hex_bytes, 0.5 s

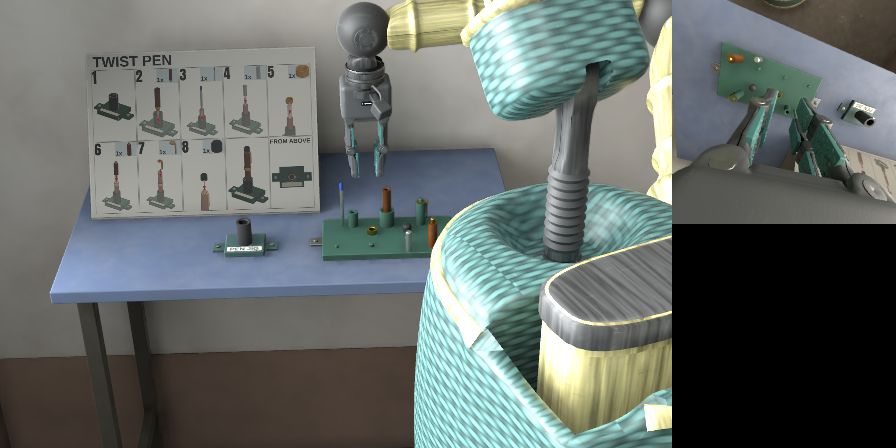R 23 883 1654, 0 100 -1, -100 0 -5, 28. Camera 1049, -2 52 85, 100 3 0

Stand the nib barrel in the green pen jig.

5A265EA447FC7FB87FC07
